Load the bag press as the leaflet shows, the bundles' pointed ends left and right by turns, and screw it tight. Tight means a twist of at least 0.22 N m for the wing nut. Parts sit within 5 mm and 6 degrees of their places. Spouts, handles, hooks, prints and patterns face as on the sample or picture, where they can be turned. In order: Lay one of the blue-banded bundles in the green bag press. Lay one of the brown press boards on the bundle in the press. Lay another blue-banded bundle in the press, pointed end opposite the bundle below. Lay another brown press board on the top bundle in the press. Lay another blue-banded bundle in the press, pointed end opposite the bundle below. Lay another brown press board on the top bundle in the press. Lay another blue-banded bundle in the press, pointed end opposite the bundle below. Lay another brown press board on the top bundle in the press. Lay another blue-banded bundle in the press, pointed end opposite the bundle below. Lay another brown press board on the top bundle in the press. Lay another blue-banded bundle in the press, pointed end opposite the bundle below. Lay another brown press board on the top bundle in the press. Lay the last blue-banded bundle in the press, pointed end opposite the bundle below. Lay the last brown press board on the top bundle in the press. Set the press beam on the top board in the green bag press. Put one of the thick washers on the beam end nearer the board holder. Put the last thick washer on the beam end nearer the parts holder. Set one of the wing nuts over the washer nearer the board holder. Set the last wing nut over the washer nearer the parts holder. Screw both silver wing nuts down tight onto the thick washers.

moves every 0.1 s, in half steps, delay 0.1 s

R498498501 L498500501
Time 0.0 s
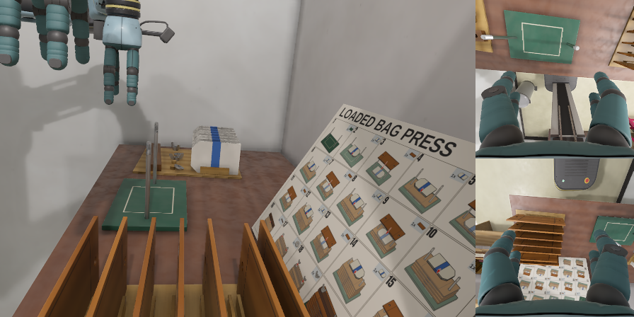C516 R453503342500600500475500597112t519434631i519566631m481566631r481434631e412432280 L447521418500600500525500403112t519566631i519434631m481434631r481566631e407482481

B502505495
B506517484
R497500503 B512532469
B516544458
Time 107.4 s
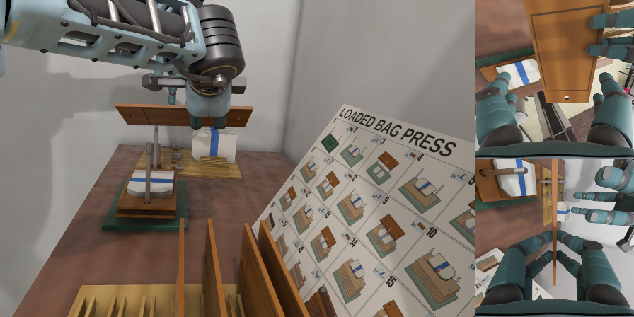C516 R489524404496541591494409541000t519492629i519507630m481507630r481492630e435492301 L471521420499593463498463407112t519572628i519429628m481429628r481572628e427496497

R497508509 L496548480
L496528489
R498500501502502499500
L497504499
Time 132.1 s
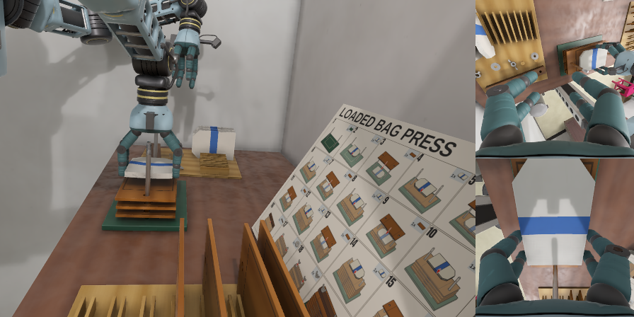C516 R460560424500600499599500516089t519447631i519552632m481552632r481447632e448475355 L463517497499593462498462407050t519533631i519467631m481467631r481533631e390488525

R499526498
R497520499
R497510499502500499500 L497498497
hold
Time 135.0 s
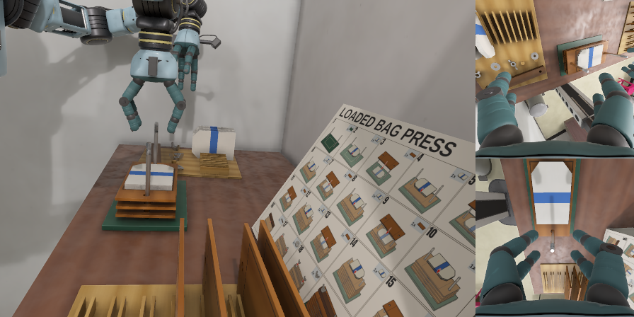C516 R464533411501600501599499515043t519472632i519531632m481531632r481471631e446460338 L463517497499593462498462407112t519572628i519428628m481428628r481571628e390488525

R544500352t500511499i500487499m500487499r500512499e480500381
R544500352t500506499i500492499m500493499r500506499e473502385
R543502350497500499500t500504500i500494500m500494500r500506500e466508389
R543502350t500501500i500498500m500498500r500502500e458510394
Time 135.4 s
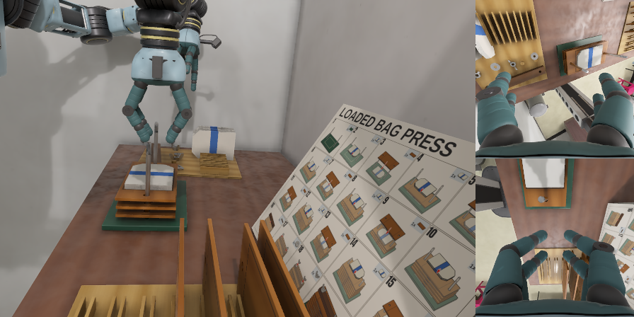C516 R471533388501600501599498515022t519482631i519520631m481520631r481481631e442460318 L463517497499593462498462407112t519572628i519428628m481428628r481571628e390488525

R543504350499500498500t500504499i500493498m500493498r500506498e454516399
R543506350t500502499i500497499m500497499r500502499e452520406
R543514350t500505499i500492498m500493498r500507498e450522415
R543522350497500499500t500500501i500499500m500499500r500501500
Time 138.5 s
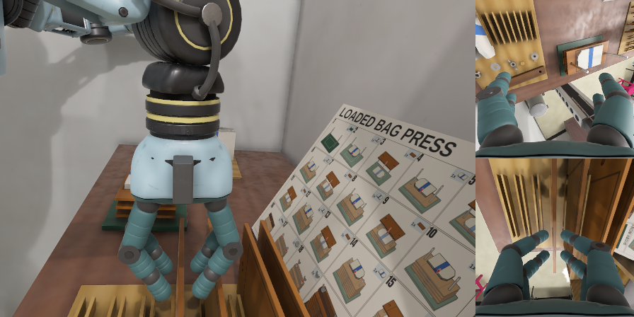C516 R492551321504600500599496516017t519484631i519516631m481517631r481483631e424474288 L463517497499593462498462407112t519572628i519428628m481428628r481571628e390488525

R497532499
R497520499
hold
hold
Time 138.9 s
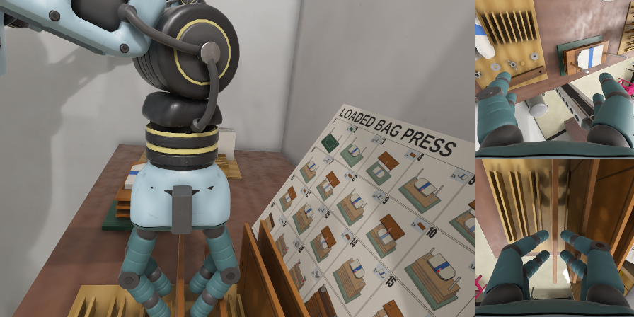C516 R492556321504600500599496516017t519484631i519517631m481517631r481483631e424476289 L463517497499593462498462407112t519572628i519428628m481428628r481571628e390488525

hold
hold
R500498500t500505500i500496500m500495500r500506500
hold
Rt500505500i500496500m500495500
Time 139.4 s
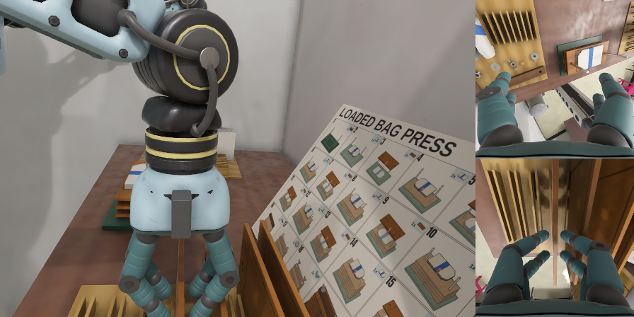C516 R492556321504600500599496516011t519487631i519514631m481514631r481487631e425476289 L463517497499593462498462407112t519572628i519428628m481428628r481571628e390488525

R500500500t500505500i500496500m500495500r500506500
Rt500505500i500496500m500495500r500506500
Rt500505500i500496501m500495500r500506500
Rt500501500i500498501m500499500r500501500
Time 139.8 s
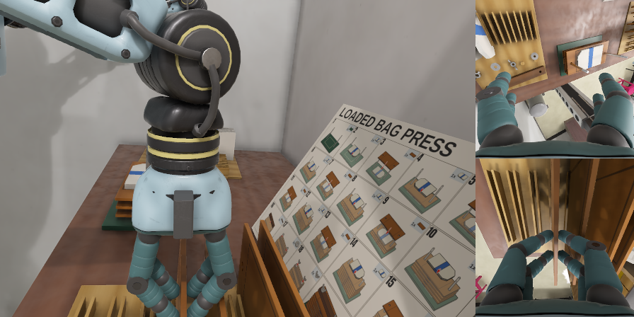C516 R492556321504600500599496516003t519492632i519511631m481511632r481492632e425476289 L463517497499593462498462407112t519572628i519428628m481428628r481571628e390488525

R498498501t500511494i500483491m500481490r500518490
R498494501t500522486i500467477m500465476r500534476
R497482499t500530478i500458463m500457462r500543461
R496450499t500528480i500460465m500458464r500541463e492482496
R494418500e487474493
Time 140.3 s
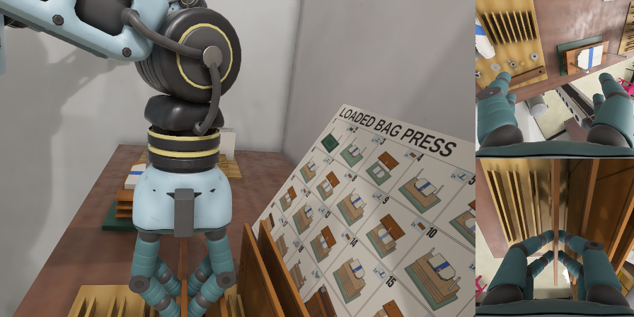C516 R492555321504600500599496516000t519494630i519509630m481508631r481494631e424475288 L463518497499593462498462407112t519572628i519428628m481428628r481571628e390488525

R493390498r500540464e483464493
R492376500502498499500
R493368504506492494500
R492370513513484490500
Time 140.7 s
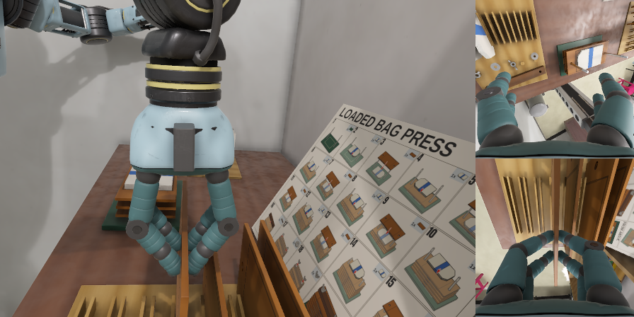C516 R491538321505600501599495516000t519494630i519509630m481508631r481494631e420470286 L463517497499593462498462407112t519572628i519428628m481428628r481571628e390488525

R492392528520474483500 L498498494
R491418545525470480500 L497498484
R492452563526466477500 L501498458
R493476578528466477500 L504498432
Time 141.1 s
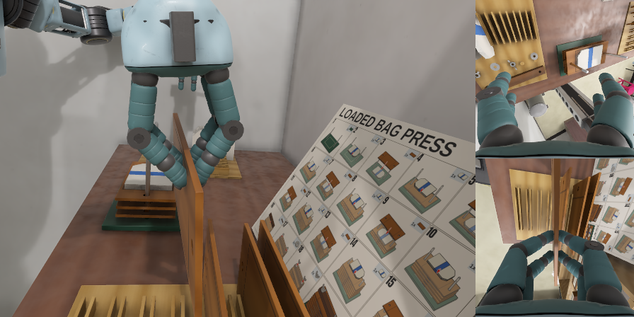C516 R491521327513598513594484528000t519494630i519509630m481508631r481494631e415469283 L463517496499593462498462407112t519572628i519428628m481428628r481571628e391488525

R493492586528466477500e489506493 L509498407
R494498590530466476500 L508498393
R493500592530466476500 L509496386e545508482
R493502592530466476500 L509496382
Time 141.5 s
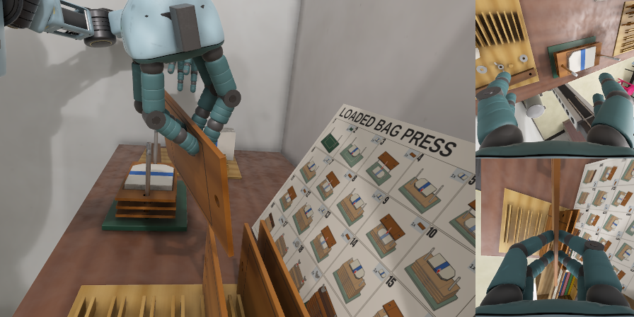C516 R490519341522593531584466542000t519494630i519509630m481508631r481494631e414470282 L465517481499593463498463407112t519572628i519428628m481428628r481571628e397490523

R493500592530466474500 L509496382
R495502592530466474500 L509496382
R495500592530464474500 L509496382
R495502592530464474500 L509496382
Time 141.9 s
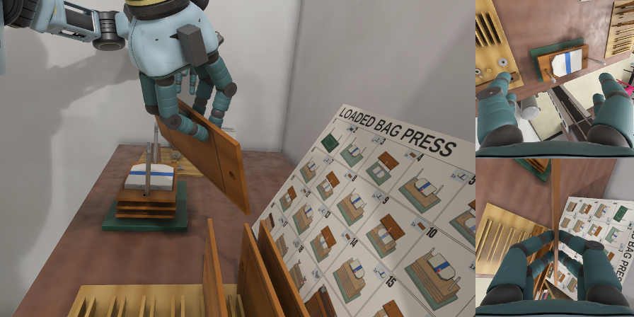C516 R490520356526583549570449550000t519494630i519509630m481508631r481494631e415472282 L467517462499593463498463407112t519572628i519428628m481428628r481571628e406492518

R495502592530464474500 L509496382
R496502594530466476500 L510498384
R496502594530466476500t500526482i500460465 L510498384
R496504594530466476500e537518524 L508496384
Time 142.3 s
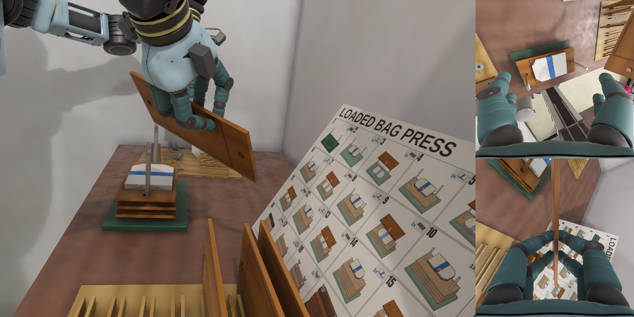C516 R489520371525571566551432553000t519494630i519509630m481508631r481494631e419475285 L469517443499593463498463407112t519572628i519428628m481428628r481571628e417493509

R496508594530466474500e543524531 L508496393
R496512594528466475500e546538532 L506496404
R496518594528466475500e548554540 L504498432
R496524594530466476500e547564542 L501502458
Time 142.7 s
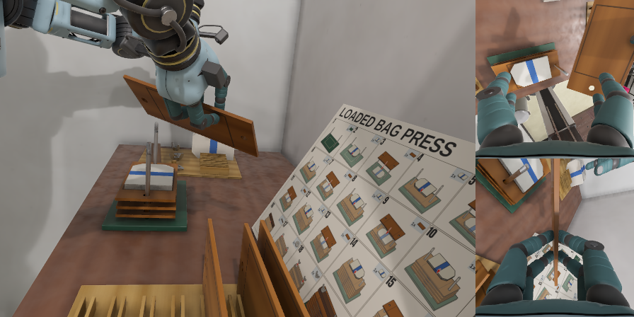C516 R489521387520556580531419549000t519494630i519509630m481508631r481494631e426480289 L471516426499593463498463407112t519572628i519428628m481428628r481571628e426493500

R496528589530466476500 L499514477
R498528580530468476500 L497528484
R499522563528470477500 L496548480
R498516547525474480500e517580541 L497562476
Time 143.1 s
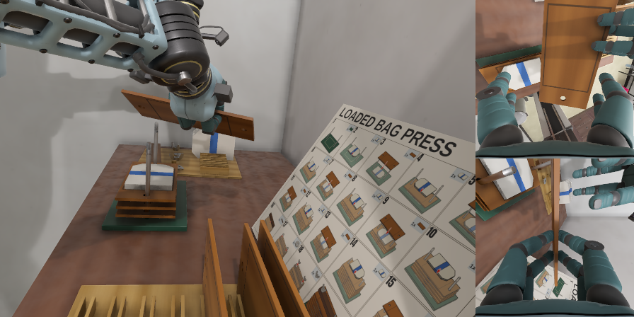C516 R489524401509541591510409540000t519494630i519509630m481508631r481494631e432491296 L471519421499593463498463407112t519572628i519428628m481428628r481571628e427495498

R498508526517482486500e507562529 L497558476
Re502542518 L496544480
R497502505 L496526489
hold
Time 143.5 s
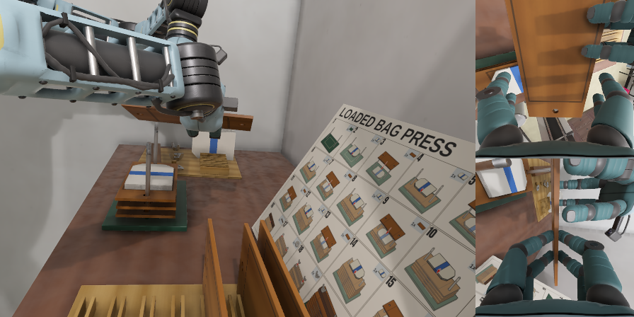C516 R489526405503532595500405532000t519494630i519509630m481508631r481494631e433499300 L471528418499593463498463407112t519572628i519428628m481428628r481571628e427498496

hold
hold
hold
L497500499t500496503i500507503m500506503r500494503
L497500499499498498500t500490503i500513503m500512503r500488503
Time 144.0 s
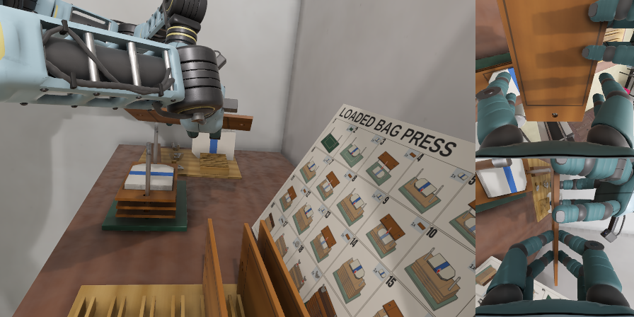C516 R489526406503532595500405532000t519494630i519509630m481508631r481494631e433500300 L471529417499593462498462407112t519572628i519428628m481428628r481571628e427499496

Lt500489503m500512503
Lt500489501i500508501m500510501
Lt500496501i500500501m500501501r500499501
Lt500494502i500510503m500510503r500490503
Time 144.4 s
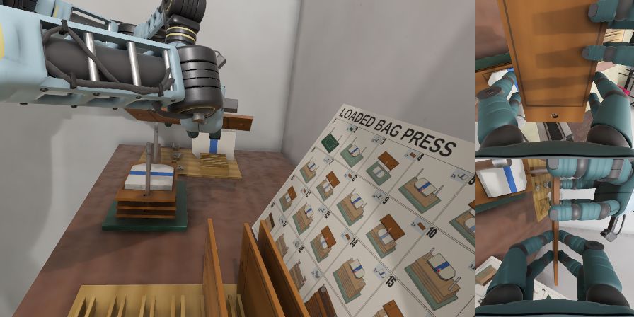C516 R489526406503532595500405532000t519494630i519509630m481508631r481494631e433500300 L471529417500593462498462407110t519562630i519436630m481436630r481563631e426499497

Lt500489503i500520504m500519504r500481504
R497498499 Lt500485503i500528504m500527504r500475504
Rt500514492i500476485m500475485r500524485 Lt500485503i500526504
R497500499t500501500i500501500m500501500r500501500 Lm500525504
Rt500498500i500502500m500502500r500498500 Lm500524504
Rt500496500i500504500m500504500r500496500
Rt500489500i500510500m500509500r500488500
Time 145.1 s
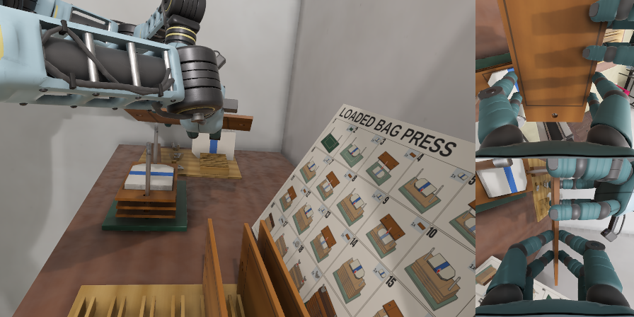C516 R489526405503532595500405532003t519492630i519511631m481511631r481492631e433500300 L471529417500593462498462407107t519561631i519438631m481438631r481561631e426499497

Rt500474500i500524499m500524499r500473499
R497498497t500478501i500520500m500521500r500477500
R496494487i500514500m500515499
R496488468m500505500r500494500 L496498501
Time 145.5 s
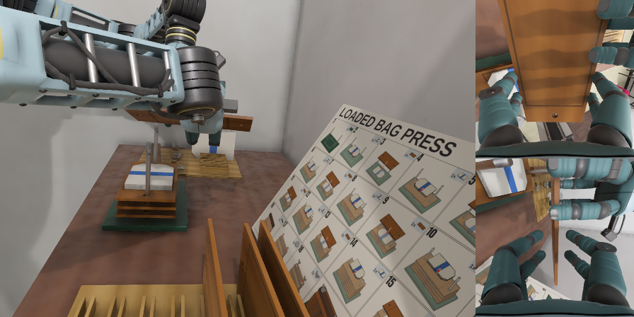C516 R489526405503532595500405532045t519469631i519530631m481530631r481470631e432500299 L471529417500593462498462407107t519561631i519438631m481438631r481561631e426499497

R495480445497500499500 L495498504500502500500
R492476427489498497500 L490498509503510497500
R487478418474494498500 L488498516505524494500
R479480412461490497500e478442463 L484498524508536493500
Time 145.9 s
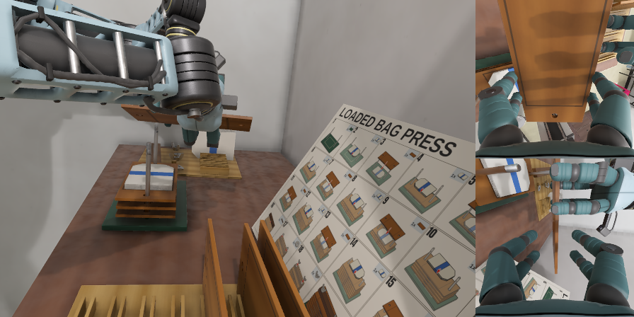C516 R488524396503535594499406535050t519467631i519533631m481533631r481467631e428496294 L470529418499593463496463407107t519561631i519438631m481438631r481561631e426499497

R475484405453488498500e479438467 L482498529510544491500
R472482398451488496500e475440468 L481500533512548490500
R471482394449488497500 L479498534512550490500
R471482392449488497500 L479498534512550490500
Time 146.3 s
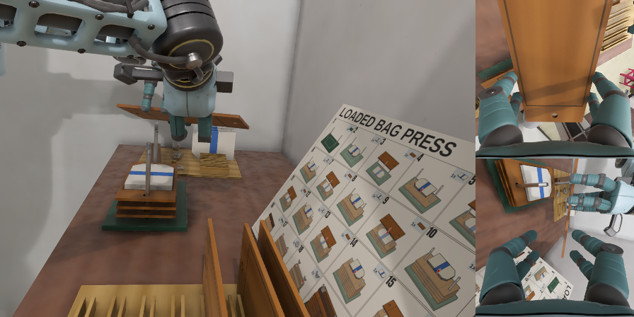C516 R485521381499556583495417556050t519467631i519533631m481533631r481467631e424487288 L468529422496595468472469409107t519561631i519438631m481438631r481561631e425498499

R471484392447488498500 L478498532512550490500
R471484392447488498500 L479498534512550490500
R471484392447488498500 L477498534512550490500
R472484398449488497500 L477498534512550490500
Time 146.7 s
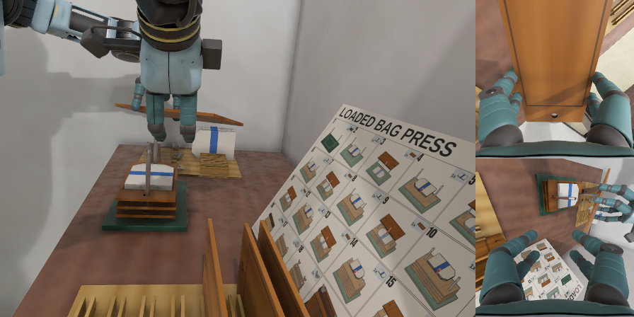C516 R480519363495577564490436576050t519467631i519533631m481533631r481467631e419482284 L465529428493597476446477419107t519561631i519438631m481438631r481561631e424496501

R474486410449488497500 L477498534512548490500
R478488429457490497500 L479500534512548492500
R486492456470494499500 L479502534514548491500
R491496478483496499500 L479508534513550490500
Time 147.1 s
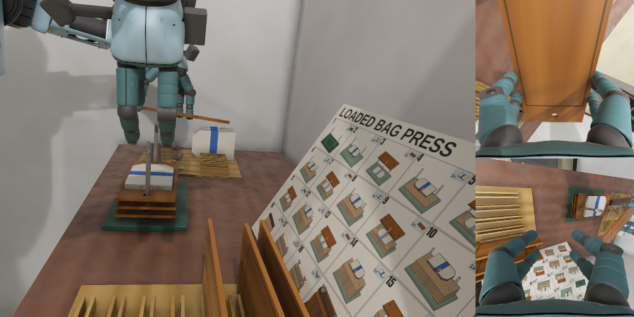C516 R476518348494591542484458589050t519467631i519533631m481533631r481467631e417479283 L461529433493599484424485436107t519561631i519438631m481438631r481561631e423495503

R496498493492498500500 L479516534512550490500
L478524532512550490500
L480528529512548490500
L484530522512548490500
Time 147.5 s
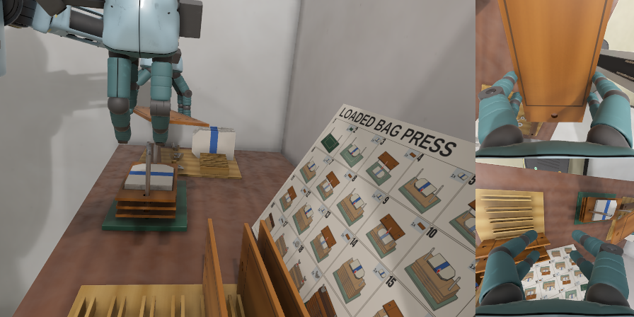C516 R476517346493593537483462591050t519467631i519533631m481533631r481467631e417479283 L458532439496600493409493459107t519561631i519438631m481438631r481561631e420495506

L488530514510544493500
L492528509508536493500
L495522504505522496500
hold
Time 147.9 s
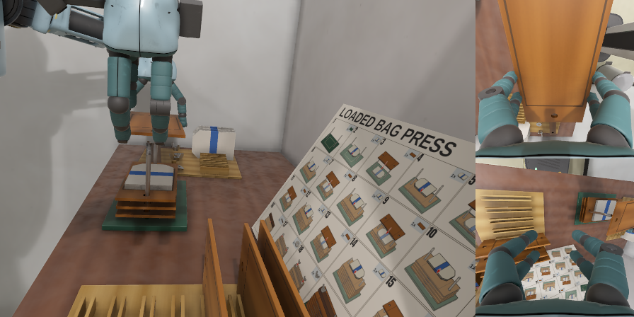C516 R476517346493593537483462591050t519467631i519533631m481533631r481467631e417479283 L457537441500600499402499482107t519561631i519438631m481438631r481561631e419496507

hold
L498502501500502500500
L498500501
hold
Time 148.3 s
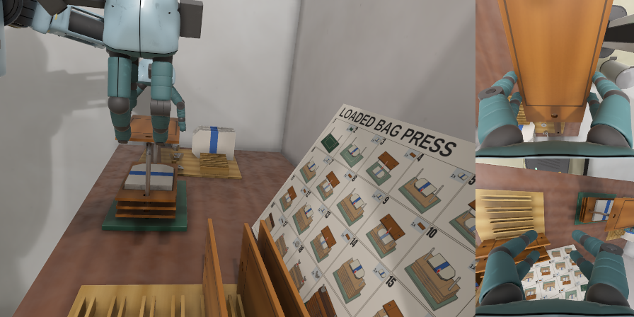C516 R476517346493593537483462591050t519467631i519533631m481533631r481467631e417479283 L457538441500600500401500485107t519561631i519438631m481438631r481561631e419496507

hold
hold
hold
L497498503
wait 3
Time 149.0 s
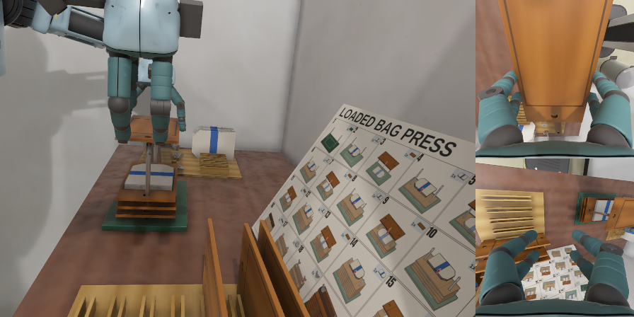C516 R476517346493593537483462591050t519467631i519533631m481533631r481467631e417479283 L457538442500600500401500485107t519561631i519438631m481438631r481561631e419496507

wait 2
L499500503
L499506503499500498500
L499514503
L496524501
L496538501
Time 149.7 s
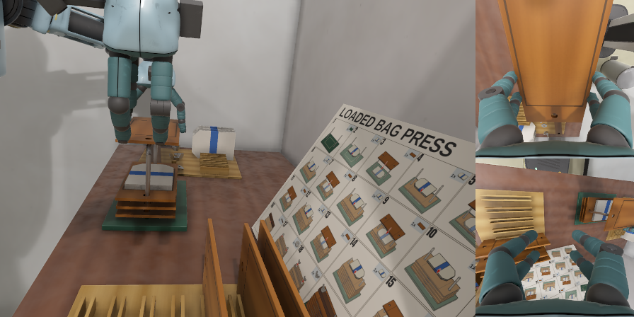C516 R476517346493593537483462591050t519467631i519533631m481533631r481467631e417479283 L457540442500600500401500485107t519561631i519438631m481438631r481561631e418497507

L496562501
L498586501
L498598501
L498598501
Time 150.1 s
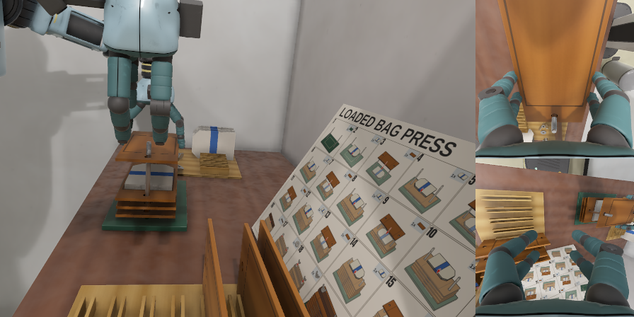C516 R476517346493593537483462591050t519467631i519533631m481533631r481467631e417479283 L457552442500600500401500485107t519561631i519438631m481438631r481561631e417501507

L496578501
R496498501 L496552501
L496526501
hold
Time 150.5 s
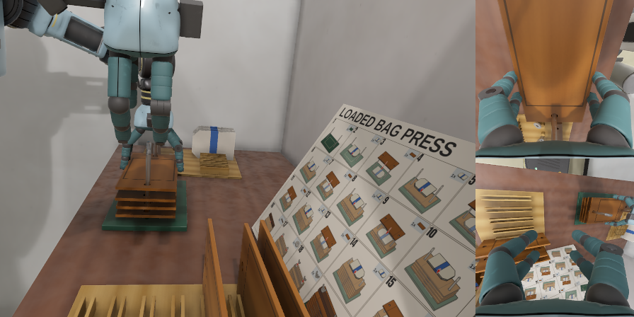C516 R476517346493593537483462591050t519467631i519533631m481533631r481467631e417479283 L457563442500600500401500485107t519561631i519438631m481438631r481561631e416505506

L498502501
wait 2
L498498501t500492502i500512503m500512503r500488503
L498496501t500499500i500499500m500499500r500499500
Lt500502500i500498500m500498500r500502500
L498496501t500504500i500496500m500496500r500504500
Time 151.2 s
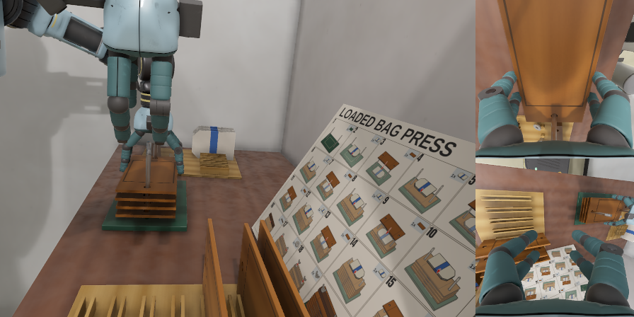C516 R476517346493593537483462591050t519467631i519533631m481533631r481467631e417479283 L457563442500600500401500485110t519562631i519436631m481436630r481563631e416505507

L498490501t500508499i500494499m500494499r500508498
L498482501
L498474501t500503499i500497499m500497499r500503499
L498470501
